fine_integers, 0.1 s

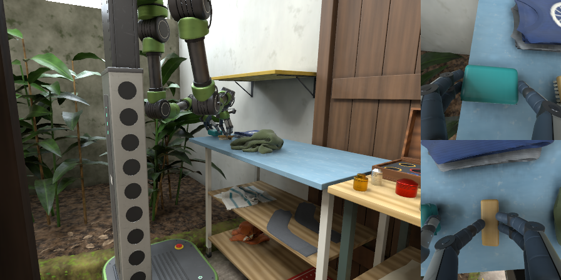R 489 207 848, 21 0 -98, 2 -100 0, 19, tips 0 -19 145, 12 17 146, -12 19 146. L 497 363 843, 58 1 -82, 2 -100 0, 90, tips 0 54 145, 12 -54 146, -12 -54 146. Base. Camera -284 -1055 1073, 46 87 -18, 88 -47 0
48936,20655,84840,31234,357,3273,1945,0,-1857,14477,1151,1663,14568,-1152,1933,14618,49697,36276,84302,-29915,-388,-9475,9046,0,5395,14528,1152,-5359,14644,-1151,-5363,14643,0,0,0

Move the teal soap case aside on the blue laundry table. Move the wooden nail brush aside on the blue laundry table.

48897,20569,83870,31273,371,3309,474,0,-1183,14257,1152,1303,14440,-1151,1271,14430,49703,36260,83408,-29837,-384,-9406,7551,0,4529,14631,1152,-4594,14672,-1151,-4598,14672,-2,-4,0
